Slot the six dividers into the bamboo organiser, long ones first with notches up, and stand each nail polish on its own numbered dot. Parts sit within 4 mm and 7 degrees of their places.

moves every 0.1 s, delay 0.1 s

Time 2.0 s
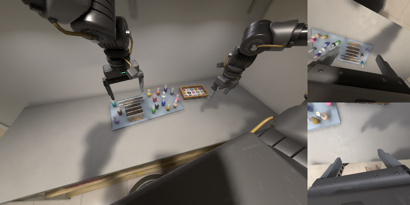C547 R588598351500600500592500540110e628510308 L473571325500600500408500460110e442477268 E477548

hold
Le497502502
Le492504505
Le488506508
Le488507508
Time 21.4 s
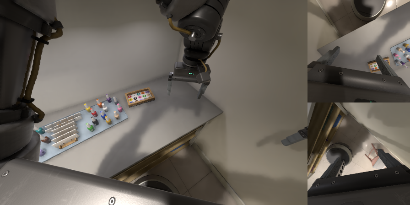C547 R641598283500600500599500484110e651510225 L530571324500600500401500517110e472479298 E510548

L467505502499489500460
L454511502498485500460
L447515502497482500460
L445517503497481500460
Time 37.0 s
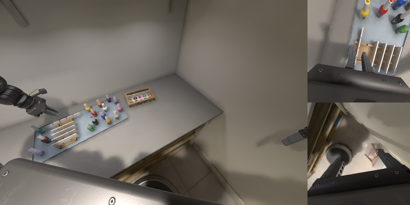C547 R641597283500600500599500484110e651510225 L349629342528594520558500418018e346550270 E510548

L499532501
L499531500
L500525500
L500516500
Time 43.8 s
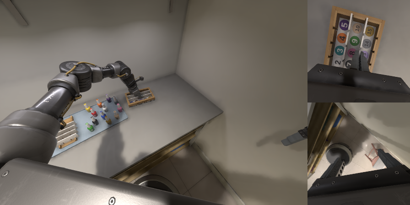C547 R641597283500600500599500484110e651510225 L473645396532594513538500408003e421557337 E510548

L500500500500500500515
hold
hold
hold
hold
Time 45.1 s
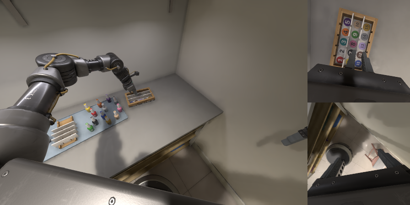C547 R641598283500600500599500484110e651510225 L464631391531594514540501408018e407547333 E510548

L453497472499498500500
L453499472499497500500
L453500472
L453500472500497500500
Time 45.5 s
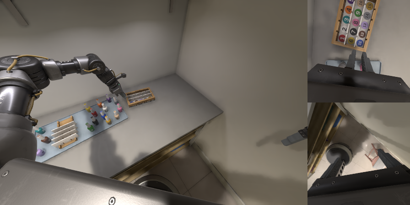C547 R641597283500600500599500484110e651510225 L445629379531594515543500410018e386546323 E510548

L453500472500497500500
L453499472499497500500
L453499472499498500500
L453500472500498500500
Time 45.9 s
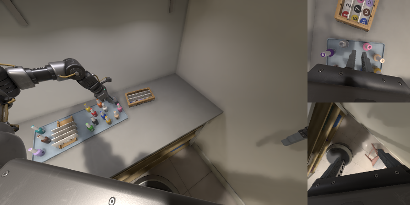C547 R641597283500600500599500484110e652510225 L425628367530594516546501411018e369546309 E510548

L453500472500497500500
L453500472500497500500
L453499472499497500500
L453500472499497500500
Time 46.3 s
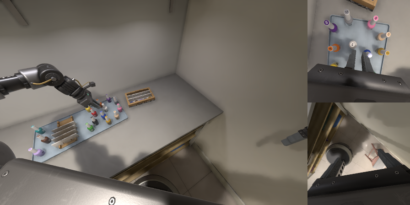C547 R641597283500600500599500484110e651510225 L406628356530594518550501413018e356548292 E510548

L454499473500497500500
L453500472500497500500
L452499472
L453499472500498500500
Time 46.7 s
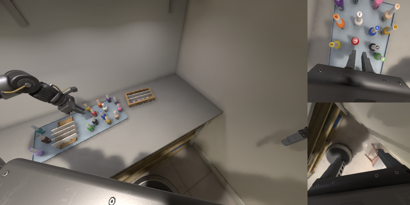C547 R641597283500600500599500484110e651510225 L386628344529594519554500416018e347549274 E510548

L454499473500497500500
L456500473
L464500478499498500500e497506477
L474500485
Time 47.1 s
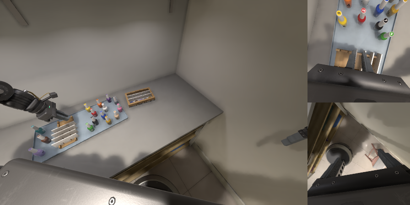C547 R641597283500600500599500484110e651510225 L367628332529594520556500417018e343551259 E510548

L485500492
L492501495
L497501498
L499501499
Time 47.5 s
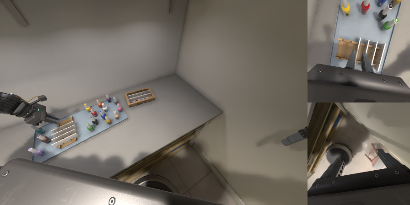C547 R641597283500600500599500484110e651510225 L359628328529594519557500418018e343552254 E510548

L500501500
L500501500
hold
hold
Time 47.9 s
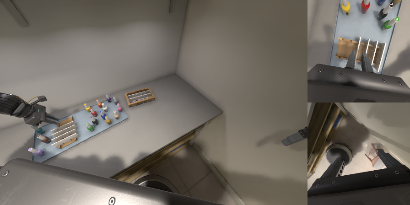C547 R641597283500600500599500484110e651510225 L359628328528594519557500418018e343552254 E510548

L499510500
L499520501
L499529501
L499533501
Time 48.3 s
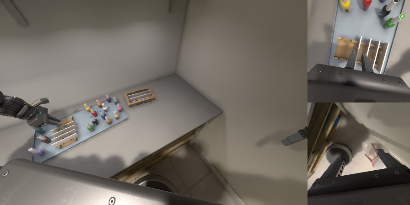C547 R641597283500600500599500484110e651510225 L359634328528594519557500418018e343552255 E510548

L499526500
L500515500
L501505500
hold
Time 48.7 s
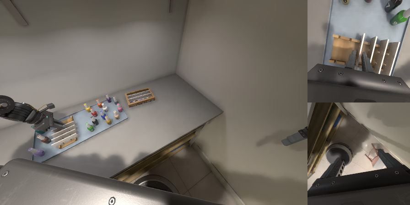C547 R641597283500600500599500484110e651510225 L359643328528594519557499418018e343552258 E510548

L500500500
L500500500501500500482
hold
hold
hold
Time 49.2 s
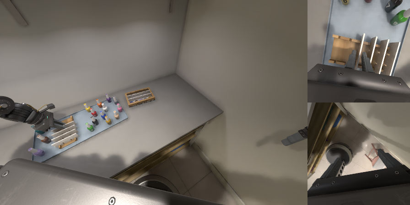C547 R641597283500600500599500484110e651510225 L359643328528594520557500418015e343552257 E510548

hold
hold
L500496500
L500488500
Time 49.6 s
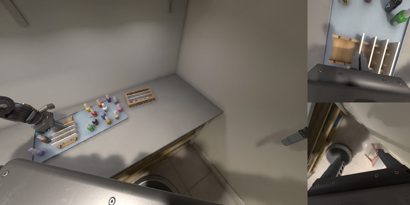C547 R641597283500600500599500484110e651510225 L359643328528594520557500418003e343552257 E510548

L500475500
L501462501499499500500
L509456505499497500500
L521458512500495500500
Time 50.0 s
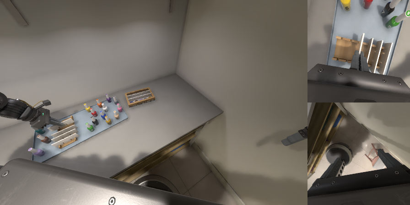C547 R641597283500600500599500484110e651510225 L359634328528594520558500418003e343552255 E510548

L532466520500492500500
L541478526500489500500
L545490528499487500500
L547497529500486500500
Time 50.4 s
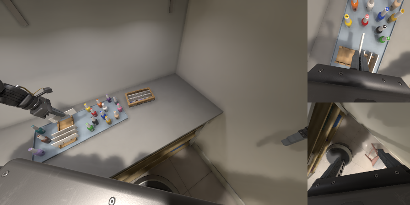C547 R641597283500600500599500484110e651510225 L370619336525594523566500425003e343550260 E510548

L547499530500486500500
Re500500500 L547500529500486499500e513490541
L547500529500485499500
L546500529501485500500
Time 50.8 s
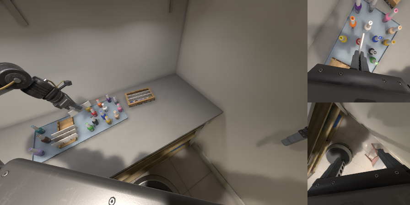C547 R641597283500600500599500484110e651510225 L390619348520594527580500440003e348547276 E510548

L547501528500485500500
L546500529500485500500
L546500530500484500500
L546501529501484500500
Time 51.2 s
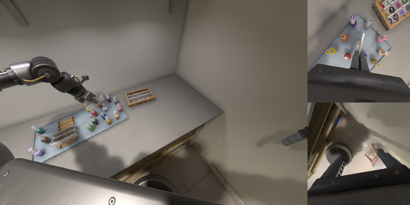C547 R641597283500600500599500484110e651510225 L409619360514594531591500459003e358543296 E510548

L547501529501484500500
L546500528500485500500e546493543
L546500528500485500500e550492540
L546500529501485500500
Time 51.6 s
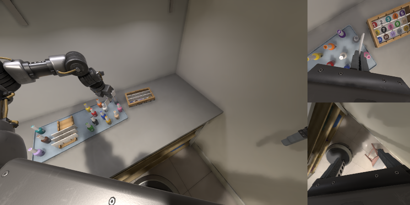C547 R641597283500600500599500484110e651510225 L429620372507594533598500480003e376541315 E510548

L547500529501485500500
L546500528500485500500
L546500528500485500500
L546501528500485500500
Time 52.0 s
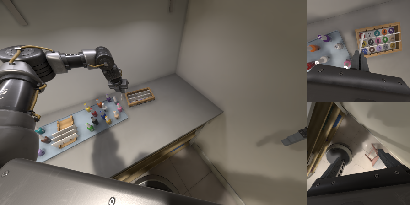C547 R641597283500600500599500484110e651510225 L448620384499594534600500502003e399540330 E510548

L546502528501486500500e569495517
L546502528501486500500e572497512
L544504528501487500500e571503506
L541512525500489500500
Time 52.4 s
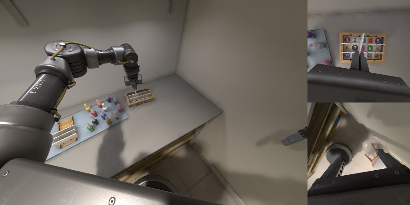C547 R641597283501600500599500484110e651510225 L467621396492594533597500523003e427539337 E510548

L535516522501491500500
L524518516501493500500
L513515510501496500500
L506510505
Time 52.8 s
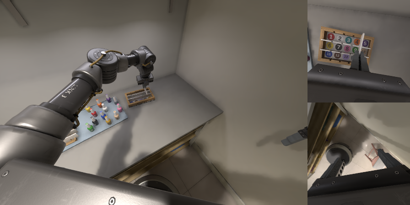C547 R641598283500600500599500484110e651510225 L482627405488594532593500536003e454547336 E510548

L502505502
L500503501
hold
L500501500
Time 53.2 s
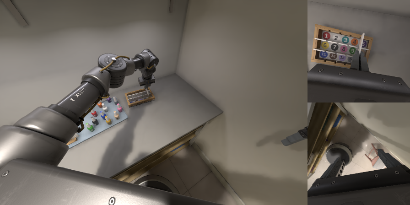C547 R641597283500600500599500484110e651510225 L484630407487594532593500538003e460550335 E510548

hold
hold
hold
L499507499500499500500
L499514499
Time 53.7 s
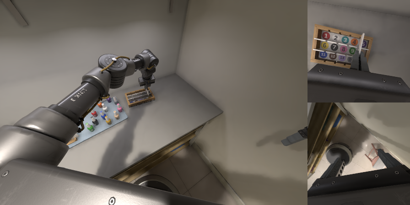C547 R641597283500600500599500484110e651510225 L483630407487594532593500537003e460550335 E510548

L499517499
L499514500
L500513500
L500513499
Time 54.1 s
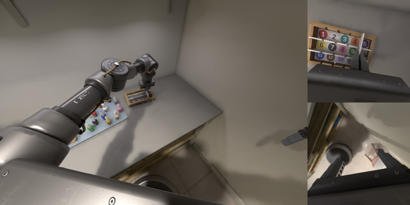C547 R641598283500600500599500484110e651510225 L483637406487594532592500538003e460554335 E510548

L500513499
L499512500
L500510500
L500506500
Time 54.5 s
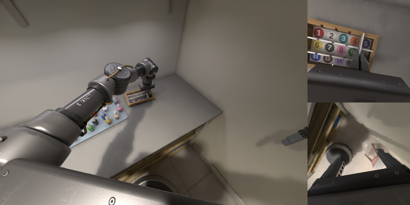C547 R641598283500600500599500484110e651510225 L483642406487594532592500538003e462558334 E510548

L500503499
hold
hold
L500500500500500500500
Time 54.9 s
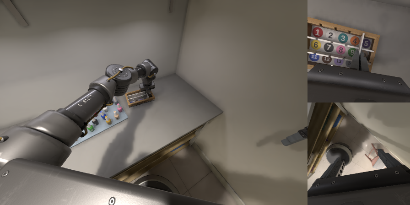C547 R641598283500600500599500484110e651510225 L483643406487594532592500538003e463559334 E510548

hold
hold
hold
L500500500500500500515
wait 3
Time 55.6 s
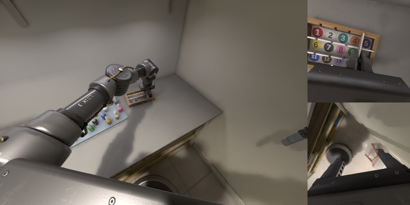C547 R641597283500600500599500484110e651510225 L483643406487594532592500538018e463559334 E510548

hold
L499494500
L499486500
L494477496499501500500
